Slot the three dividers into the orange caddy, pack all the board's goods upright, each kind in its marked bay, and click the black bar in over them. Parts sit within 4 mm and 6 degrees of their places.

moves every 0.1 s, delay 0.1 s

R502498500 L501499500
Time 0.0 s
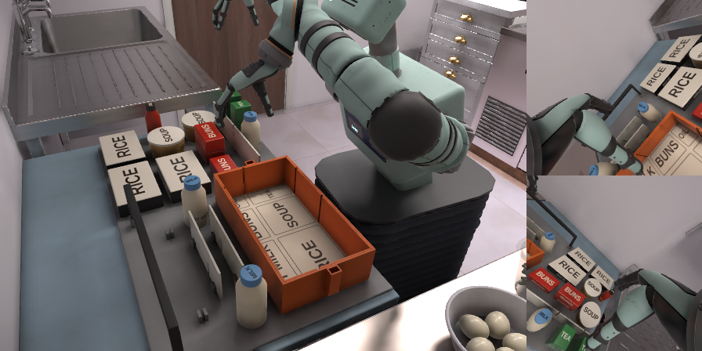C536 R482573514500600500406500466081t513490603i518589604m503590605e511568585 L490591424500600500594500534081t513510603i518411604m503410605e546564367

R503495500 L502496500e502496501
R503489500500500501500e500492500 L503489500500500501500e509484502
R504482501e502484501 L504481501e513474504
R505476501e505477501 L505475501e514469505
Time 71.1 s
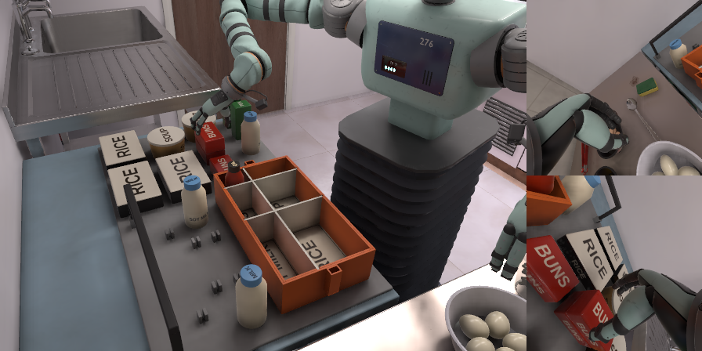C536 R465632486485593534410501457070t513498604i518580606m503580605e480568552 L578599340500600500570500571020t513477605i518445605m503444605e667545376

R500504501
R500508501500500501500
R501512501
R501513500
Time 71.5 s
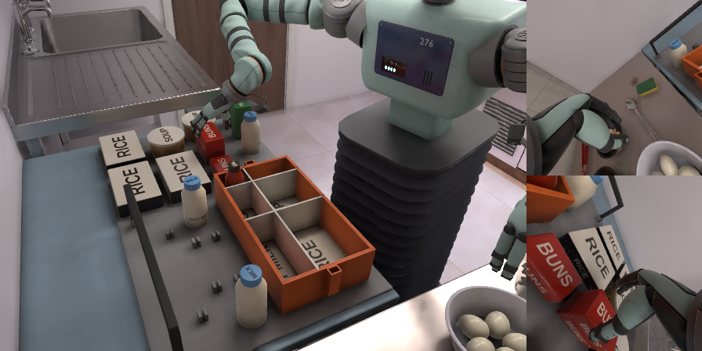C536 R465636486484593534410500457070t513498604i518580606m503580605e479571551 L578599340500600500570500571020t513477605i518445605m503445605e667545376

R501512500
R500509501
R500505501
R501502501
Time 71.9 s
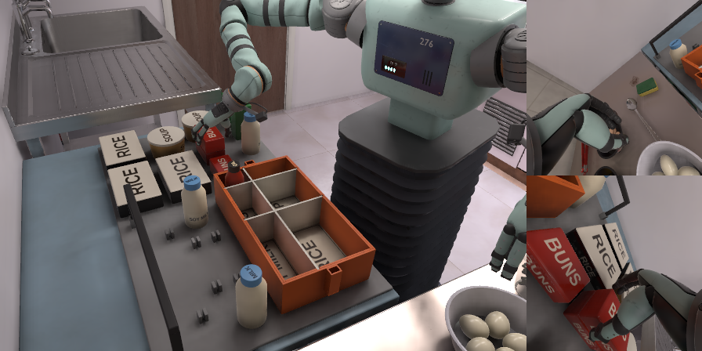C536 R465640486484593534410500457070t513498604i518580606m503580605e479573551 L578599340500600500570500571020t513477605i518445605m503444605e667545376

hold
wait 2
Rt500505500i500496500m500495500
hold
Rt500505500i500496500
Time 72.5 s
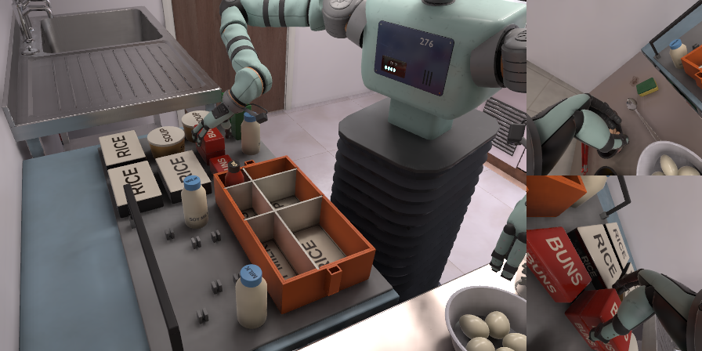C536 R465641486484593534410500457065t513500605i518578606m503578605e479574551 L578599340500600500570500571020t513477605i518445605m503444605e667545376

Rt500505500i500496500m500495500
Rt500505500i500496500m500495500
Rt500505500i500496500m500495500
Rt500501500i500496500m500495500
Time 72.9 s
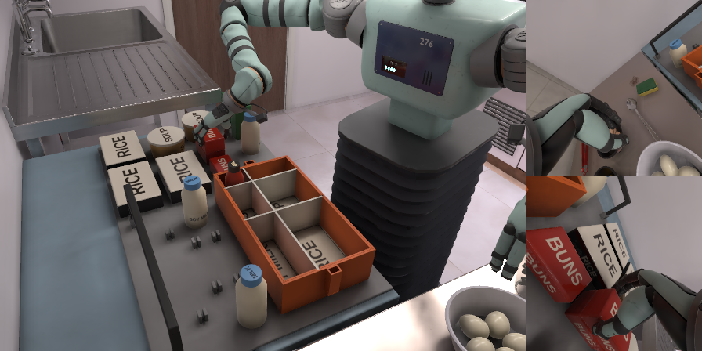C536 R465641486484593534410500457054t513506605i518573606m503572606e479574551 L578599340500600500570500571020t513477605i518445605m503444605e667545376

Rt500499500i500496500m501500500
Rt499500500i500501500
Rt500514499i500494499m500496499
Rt501528496i500485498m500491498
Rt503536492i499478496m500487497
R500497501
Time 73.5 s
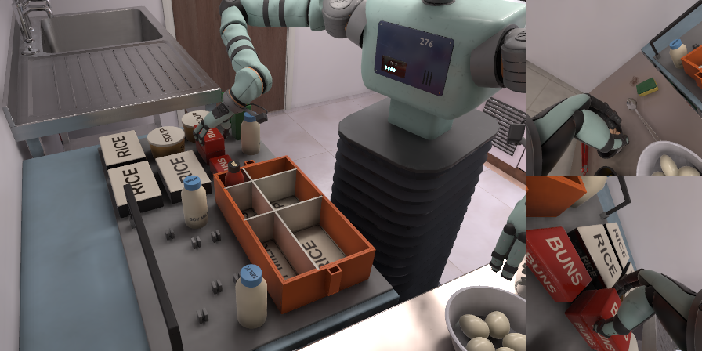C536 R465641486484593534410500457050t513508604i518570605m504571605e479574551 L578599340500600500570500571020t513477605i518445605m503444605e667545376

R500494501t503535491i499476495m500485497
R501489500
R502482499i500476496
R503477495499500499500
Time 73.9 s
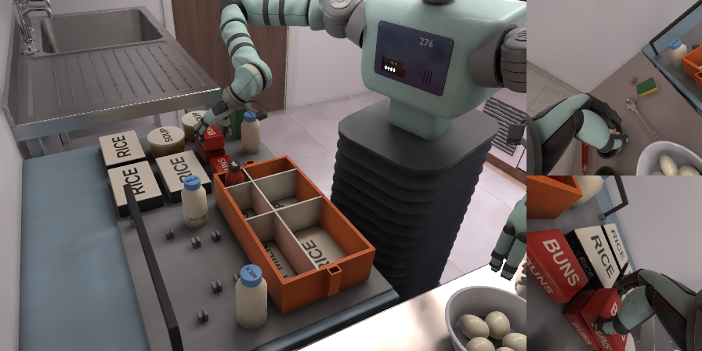C536 R465637486484593534410500457049t514508605i517570605m503570605e479571551 L578599340500600500570500571020t513477605i518445605m503444605e667545376

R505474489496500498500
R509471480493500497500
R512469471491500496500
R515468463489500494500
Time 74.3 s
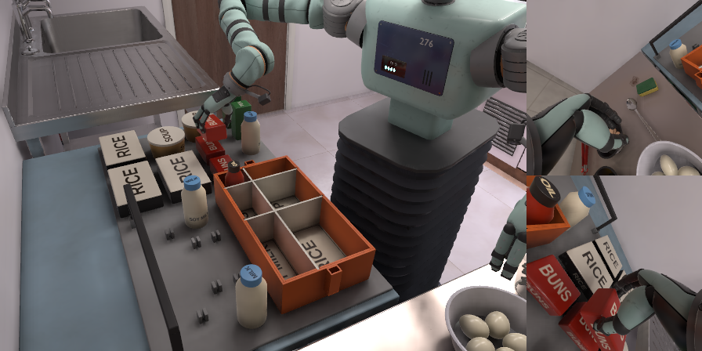C536 R469625477488596525410500457049t514508605i518570605m503570605e478567548 L578599341500600500570500571020t513477605i518445605m503444605e667545376

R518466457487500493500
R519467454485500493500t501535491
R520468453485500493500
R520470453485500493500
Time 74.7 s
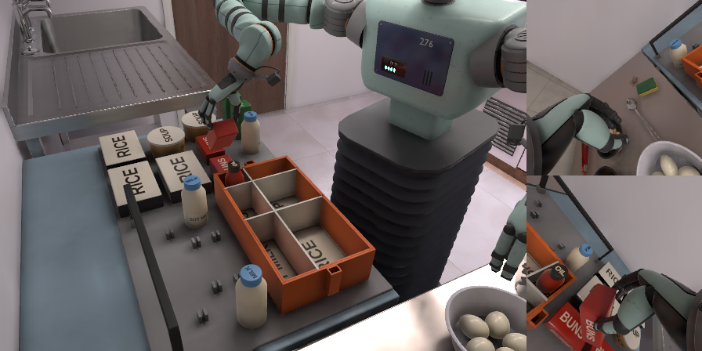C536 R477611456499600504410501457048t513509605i518570605m503568605e476564536 L578599340500600500570500571020t513477605i518445605m503445605e667545376

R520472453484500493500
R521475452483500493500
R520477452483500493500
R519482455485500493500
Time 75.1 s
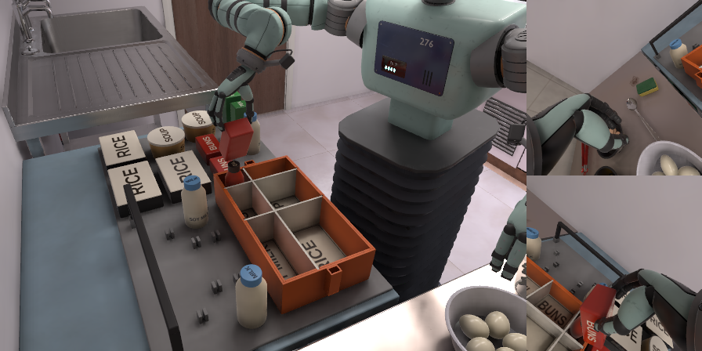C536 R486600433510598480410500457048t513509605i518570605m503568605e475564521 L578599340500600500570500571020t513477605i518445605m503444605e667544376

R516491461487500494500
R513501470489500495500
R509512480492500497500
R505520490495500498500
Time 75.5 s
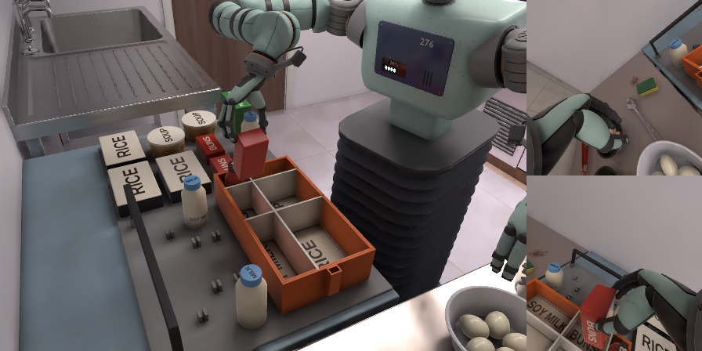C536 R492600418517593466410501457048t513509605i518570605m503568605e476570511 L578600340500600500570500571020t513477605i518445605m503444605e667544376

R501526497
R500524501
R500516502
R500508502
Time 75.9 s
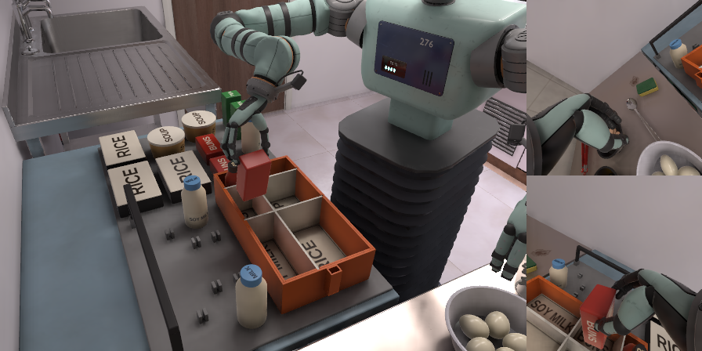C536 R493610417518592464410501457048t512509605i518570605m503568605e477577511 L578599340500600500570500571020t513477605i518445605m503445605e667544376

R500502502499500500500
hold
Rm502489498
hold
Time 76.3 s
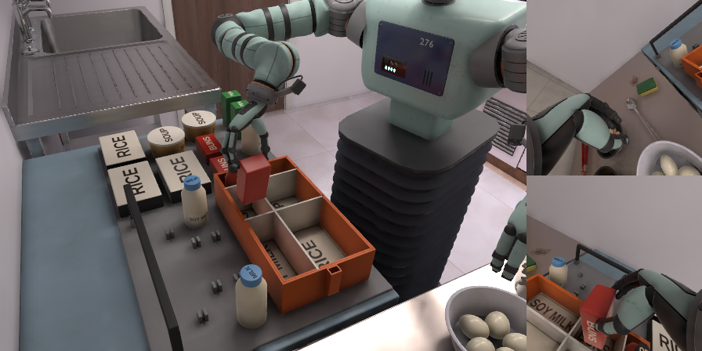C536 R493611417518591464410500457048t512509605i518570605m503568605e477578512 L578599340500600500570500571020t513477605i518445605m503444605e667544376

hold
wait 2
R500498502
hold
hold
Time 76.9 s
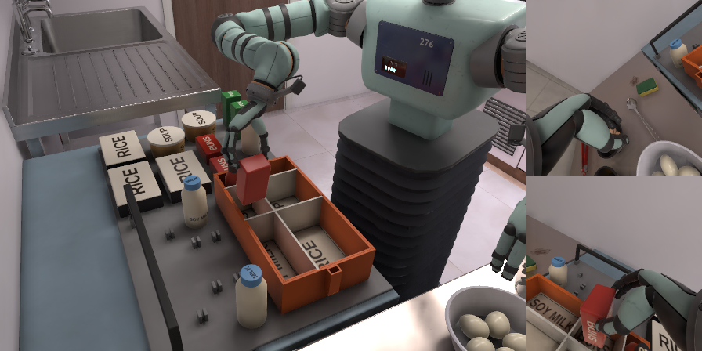C536 R492611417518591464410500457048t512509605i519570605m504569605e477578512 L578599340500600500570500571020t513477605i518445605m503445605e667544376

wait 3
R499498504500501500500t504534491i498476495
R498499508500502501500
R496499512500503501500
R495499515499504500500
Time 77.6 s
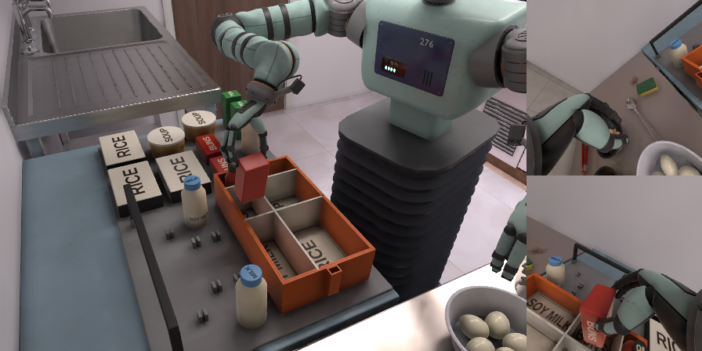C536 R491611419516592463408500460048t512509605i519570605m504568605e476578514 L578600340500600500570500571020t513477605i518445605m503444605e667544376

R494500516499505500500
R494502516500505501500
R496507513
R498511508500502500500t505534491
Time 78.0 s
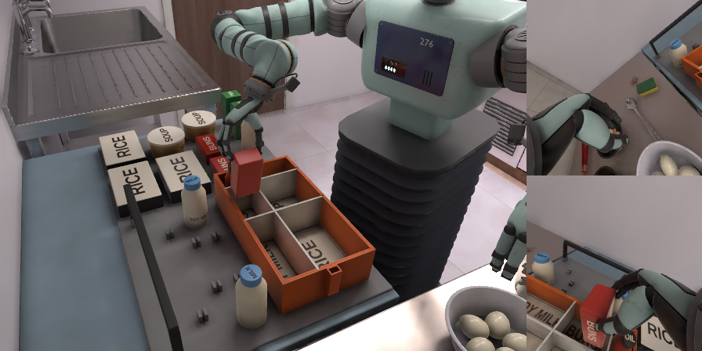C536 R489613426513591462406499465048t512509605i519570605m504568605e476578519 L578599340500600500570500571020t513477605i518445605m503444605e667544376

R499515504e501507502
R500519502e501509501
R501520501
R501520501
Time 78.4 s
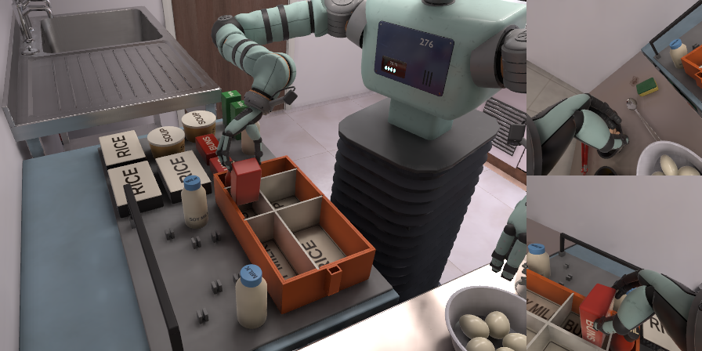C536 R489622426513591462406499467048t514509605i519570605m504568605e476582520 L578600340500600500570500571020t513477605i518445605m503444605e667545376

R500519502
R500518502
R501514502
R501510502
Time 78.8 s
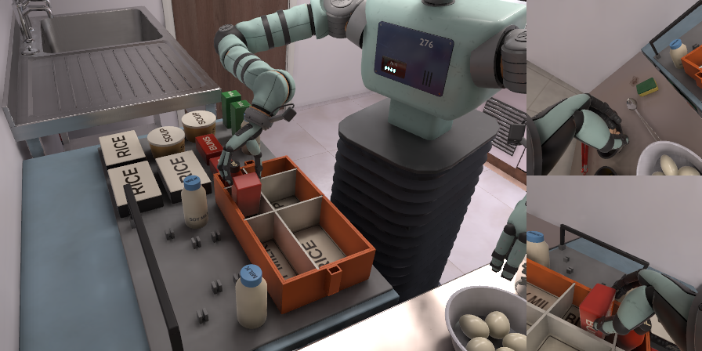C536 R489630426513591462406499467048t514509605i519570605m504568605e478588521 L578599340500600500570500571020t513477605i518445605m503444605e667545376

R500506501
R500503501
hold
hold
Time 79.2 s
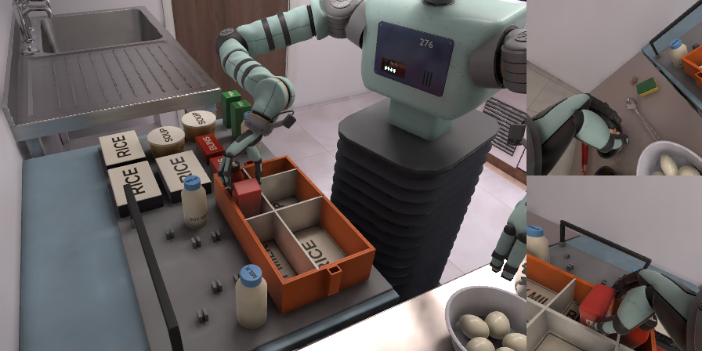C536 R489633426513591462406499467048t514509605i519570605m504568605e478589521 L578599340500600500570500571020t513477605i518445605m503444605e667545376

hold
R501499500501497502500
R501499498503495504500t502534491i498475495
R502499497505497504500
R504498495507499504500
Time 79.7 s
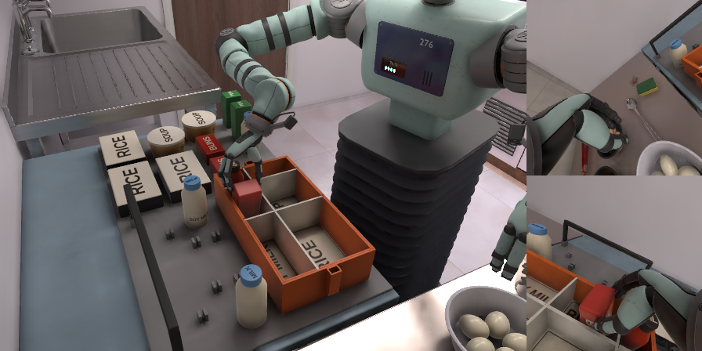C536 R489633426511593465407497462048t514509605i518570605m504568605e478589519 L578599340500600500570500571020t513477605i518445605m503444605e667545376

R505497493509500504500
R505497493510500505500
R504498493510500505500
R504499492510500505500
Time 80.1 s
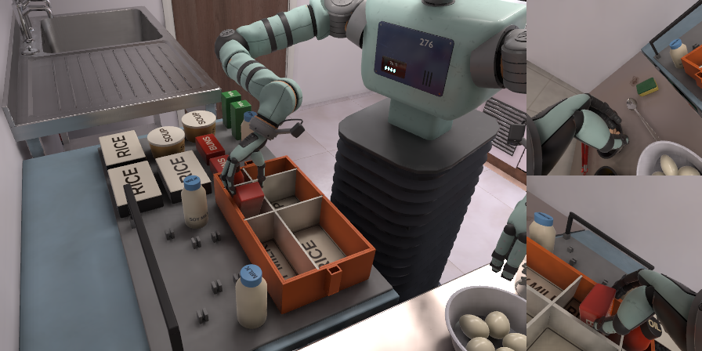C536 R490633423505598479408496461048t514509605i518570605m504568605e479587508 L578600340500600500570500571020t513477605i518445605m503444605e667545376

R505499493510500505500
R505500493510500505500
R504501494510500505500t501534491
R504501495509500504500
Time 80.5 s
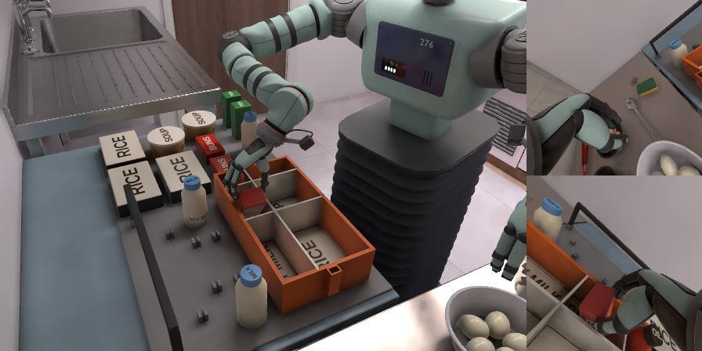C536 R492634419497600494408495461048t514509605i518570605m504568605e482585497 L578599340500600500570500571020t513477605i518445605m503444605e667545376

R503502496508500504500
R502502496507500504500
R502502498506500503500
R501502499505500502500
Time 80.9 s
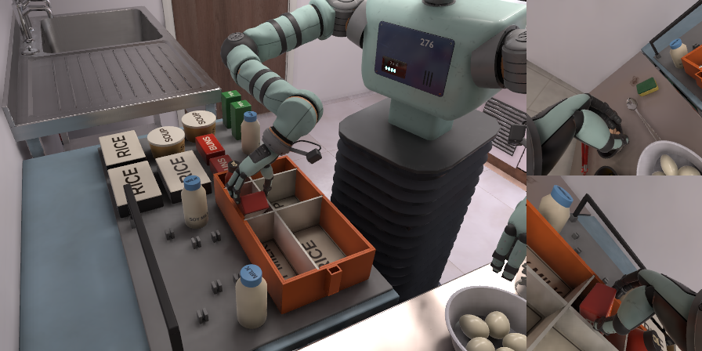C536 R493634417492599506408495460048t514509605i518570605m504568605e485583490 L579600340500600500570500571020t513477605i518445605m503444605e667545376

R501502500
R501501501501499501500
R500501502501499501500
hold
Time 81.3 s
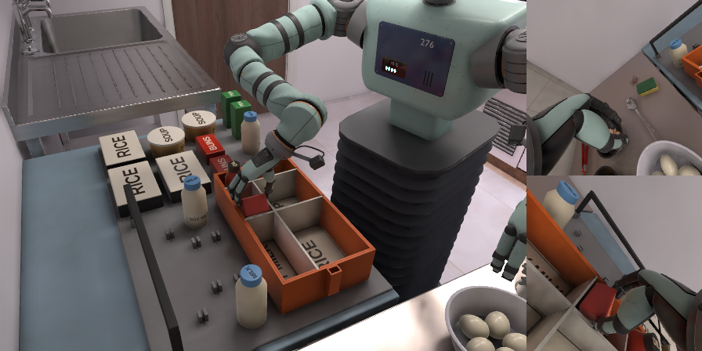C536 R493635416490599510409495460048t514509605i518570605m504568605e486583488 L579600340500600500570500571020t513477605i518445605m503444605e667545376

hold
R500498502
R500496502t500534491i498475495m502489498
R500495501502500501500
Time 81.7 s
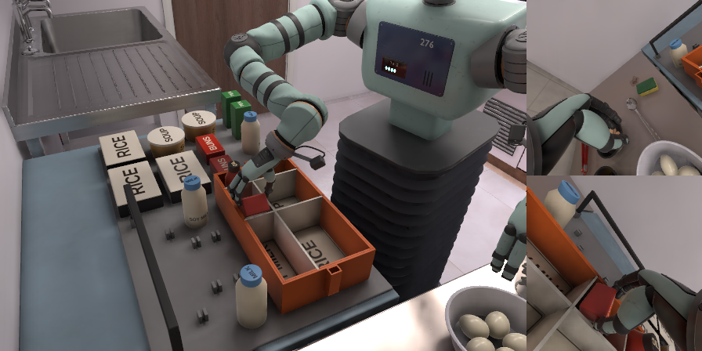C536 R493634416490599511409495460048t513509605i518570605m504568605e486583488 L578600340500600500570500571020t513477605i518445605m503444605e667545376

R501496500504499502500
R501499500505499502500
R500500501505499502500
R500501501504499501500
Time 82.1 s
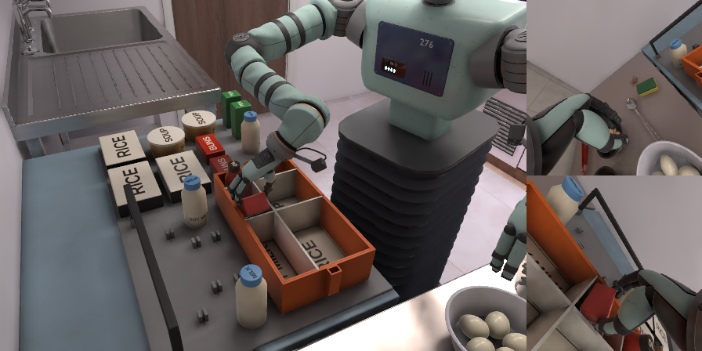C536 R493634416487598518409495458048t512509604i518570605m504569606e488582486 L579599340500600500570500571020t513477605i518445605m503444605e667545376

R500501501
R500500502
hold
hold
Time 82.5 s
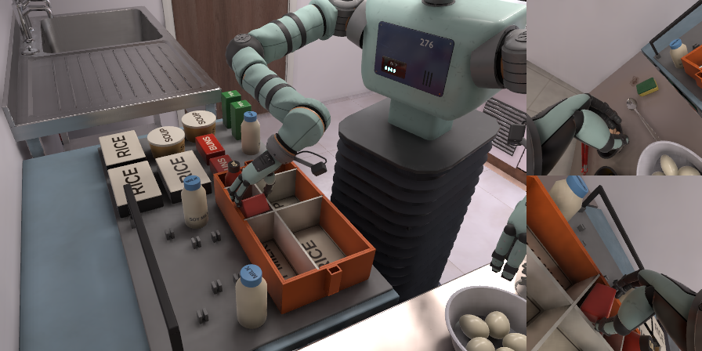C536 R493635416487597519410496458048t512509604i518570605m504569606e488582485 L578599340500600500570500571020t513477605i518445605m503444605e667545376

hold
Rt501518498i499487499m501494499
Rt500501500i500499500m500499500
Rt500499500i500501500m500501500
Rt500499500i500501500m500502500
Rt500499500i500502500m500503500
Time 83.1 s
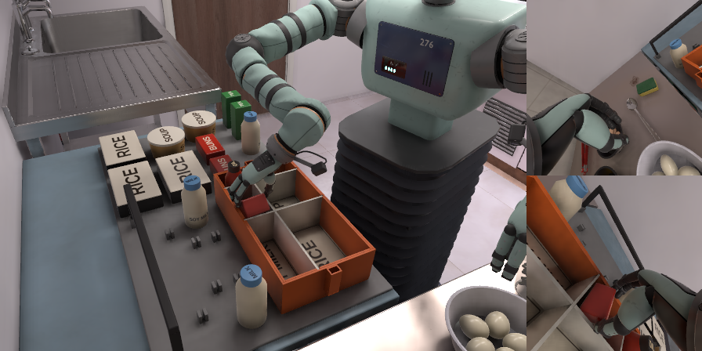C536 R493635416487597519410496458052t512506605i518573605m504569606e488582485 L578599340500600500570500571020t513477605i518445605m503444605e667545376

Rt500498500i500502500m500504500
Rt501492499i499508500m500508500
Rt501491500i499508500m500508500
Rt501495500i500505500m499505500
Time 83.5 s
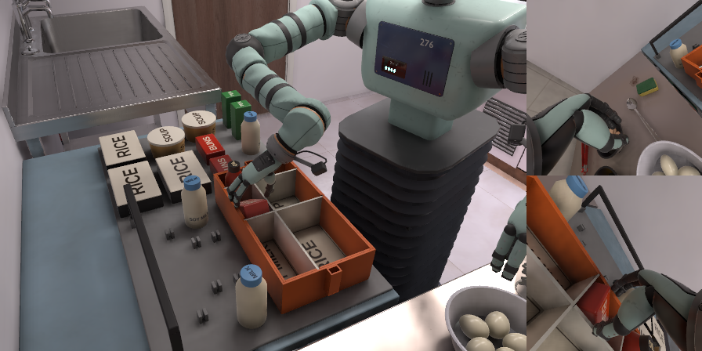C536 R493635416487597519410496458065t512500604i518579606m504577606e488582485 L578599340500600500570500571020t513477605i518445605m503444605e667545376

Ri500500499
Rt500502500i500498500
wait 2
R501496501
R500493501
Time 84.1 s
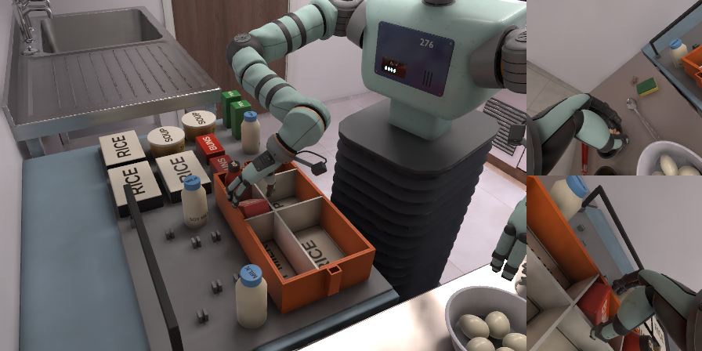C536 R493635416487597519410496458066t513500604i518579606m503578606e488582485 L578599340500600500570500571020t513477605i518445605m503444605e667545376

R497491498
R492490493
R487493486
R484498483
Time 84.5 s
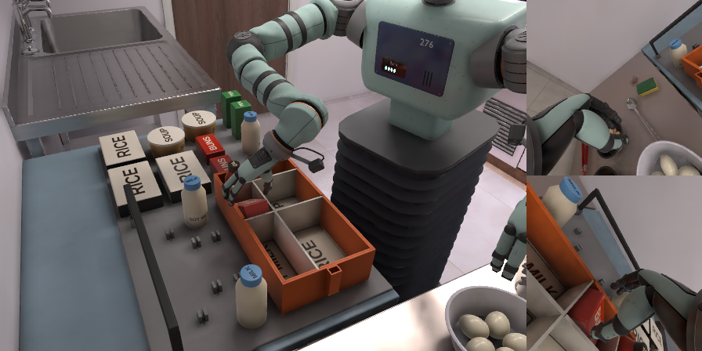C536 R490632412487597520409496458066t513500604i518579606m503578606e489580483 L578599340500600500570500571020t513477605i518445605m503444605e667545376

R488502487
R493504493
R497506497
R499507500
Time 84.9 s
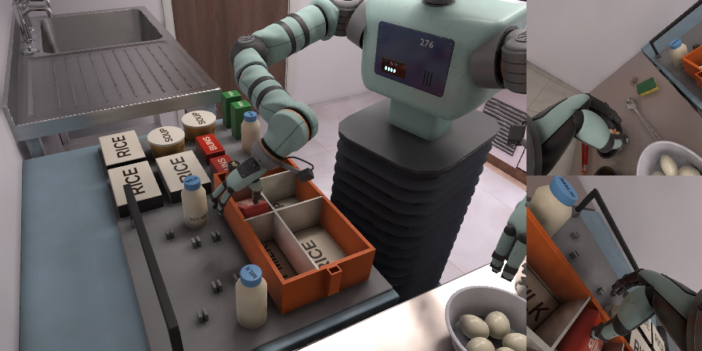C536 R486634408487597520409496458066t513500604i518579606m503578606e491582481 L578600340500600500570500571020t513477605i518445605m503444605e667545376

R500508502
R500509503499499501500
R500510504494499502500
R500510505488499502500
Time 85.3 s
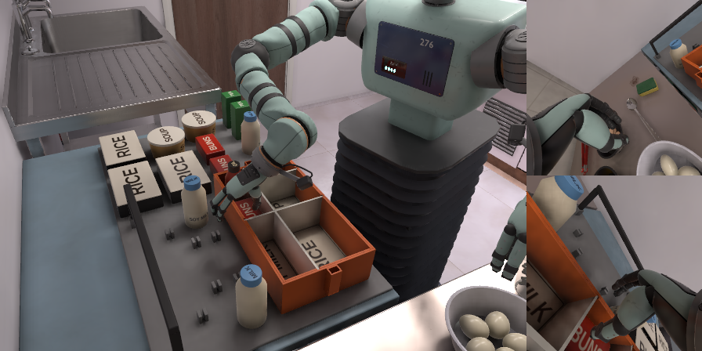C536 R486639408485598516410493457066t513500604i518579606m503578606e491585483 L578600340500600500570500571020t513477605i518445605m503444605e667545376

R500510508484499502500e489509520
R500510509482498503500e489509522
R499509508487498502500
R499508507494499501500
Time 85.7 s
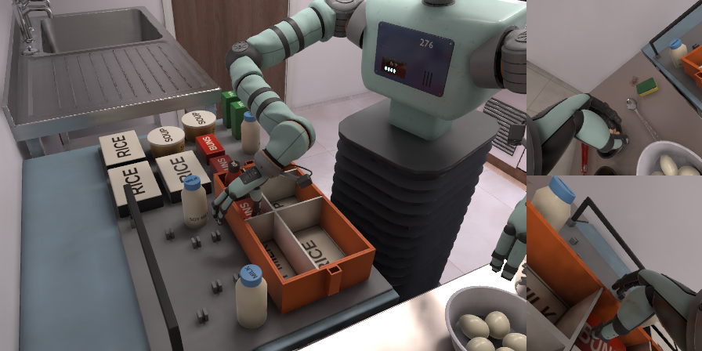C536 R485643410482598493411480458066t513500604i518579606m503578606e486589491 L578599340500600500570500571020t513477605i518445605m503444605e667545376

R499506505
R499507504
R498507504
hold
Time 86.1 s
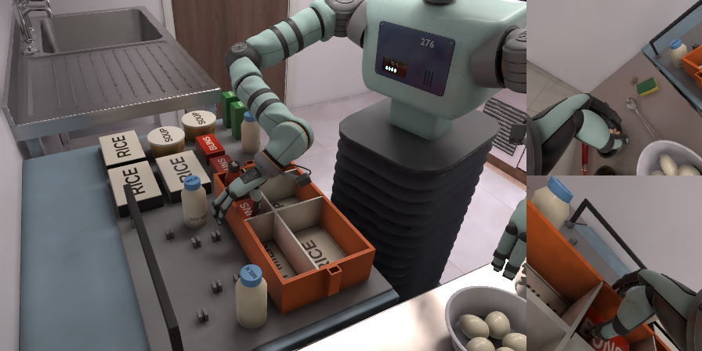C536 R485644411482598491412480458065t514501604i518579606m503578606e486590493 L579599340500600500570500571020t513477605i518445605m503444605e666545376

Rt498498500
R498506503t497498500
R498506504t496498500
hold
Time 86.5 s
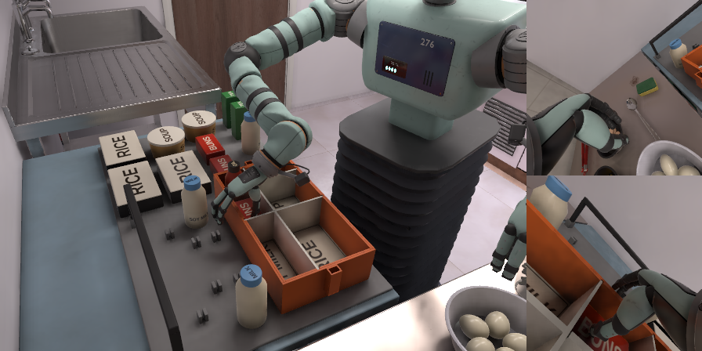C536 R485644412483598492411481458065t516501605i518579606m503578606e486590494 L579600340500600500570500571020t513477605i518445605m503445605e666545375

Rt494498500
R498506504
Rt493497500
R498506504500500502500
Rt491497499
R498506504t490497499
R498504504
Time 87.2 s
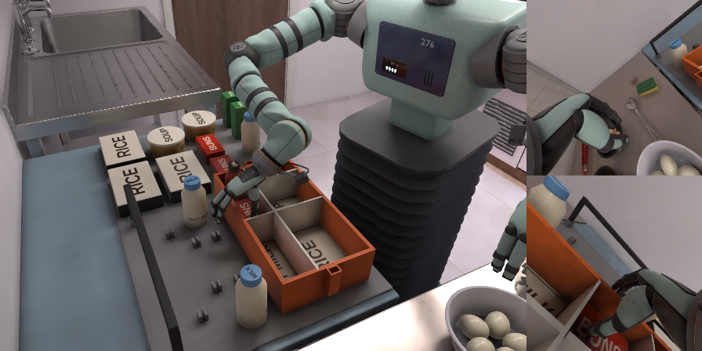C536 R485644412483598491411481459065t516501605i518579606m503578606e485590494 L579600340500600500570500571020t513477605i518445605m503444605e666545376

R499501504t489497499
R499497503t489497498
R500494501t492498498
R501493500t498500499
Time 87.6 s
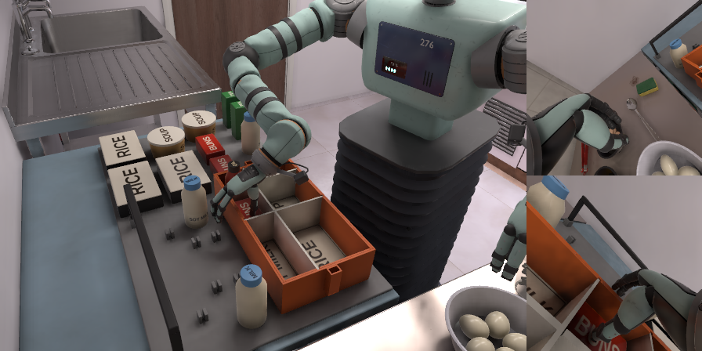C536 R484644412482598492411480458068t506498604i518579606m503578606e485589494 L578600340500600500570500571020t513477605i518445605m503444605e666545376

Rt505502501
Rt507502501
hold
hold
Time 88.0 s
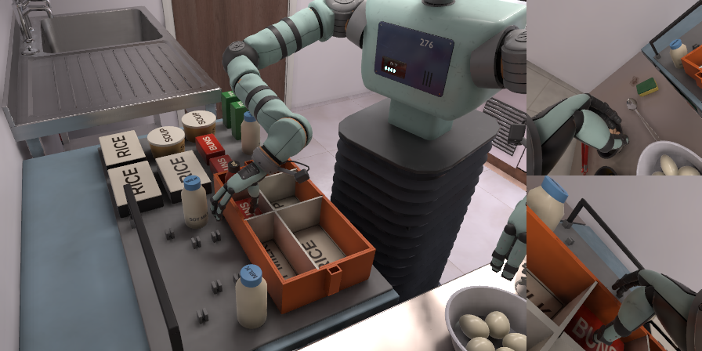C536 R484642412481598492412479458067t510499604i518579606m503578606e485589494 L579599340500600500570500571020t513477605i518445605m503444605e667545376

R500496501
R500492501t501500500
R500485502
R500480502
